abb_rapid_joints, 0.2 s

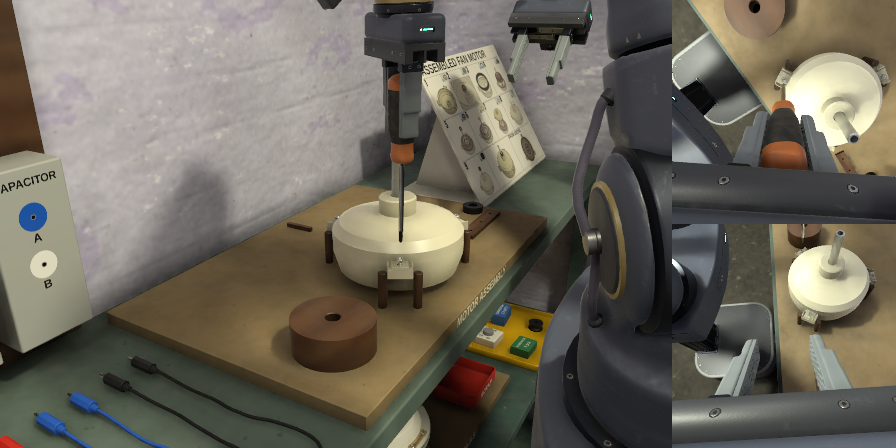R joints 72 9 37 97 15 90 -127, 330 -342 277, 1 70 -71, 100 0 1, 46. L joints -63 34 -29 93 0 69 89, 385 -33 257, 0 0 -100, 80 -60 0, 29. Torso joints 542. Base. Camera 60 577 405, 53 -77 -37, -83 -56 -3
T_ROB_R: MoveAbsJ [71.7,9.2,36.5,97.1,14.6,89.5,-127.0], vmax, fine, tool0;
T_ROB_R: g_MoveTo 46.4;
T_ROB_L: MoveAbsJ [-62.7,34.2,-29.4,92.8,-0.3,68.6,89.4], vmax, fine, tool0;
T_ROB_L: g_MoveTo 28.9;
Set_torso [542.1];
Set_base [0.0,0.0,0.0];

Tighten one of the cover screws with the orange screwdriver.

T_ROB_L: MoveAbsJ [-62.2,34.7,-29.2,93.9,-0.2,66.7,89.0], vmax, fine, tool0;
T_ROB_L: g_MoveTo 0.4;
Set_base [0.1,0.0,0.0];
